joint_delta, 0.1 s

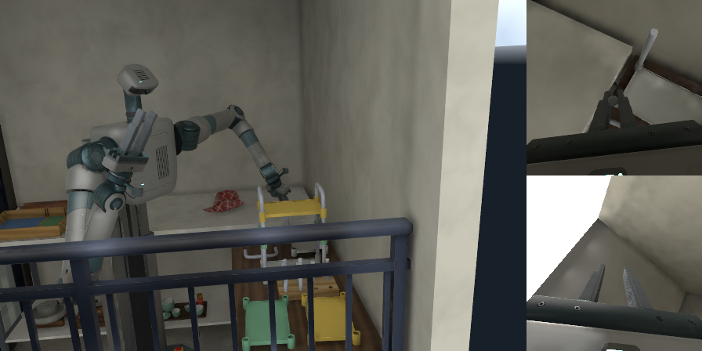R joints 21 29 13 138 -71 7 105, 476 -301 804, 36 34 87, -22 94 -27, 40. L joints 71 105 -121 112 -146 50 118, 240 761 149, 11 47 -88, 97 -23 0, 15. Torso joints 843. Base. Camera 1460 -1135 972, -56 78 -27, 82 57 -5

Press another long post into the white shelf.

R501497502499501504498500 L499477471481477483536485 B500500500
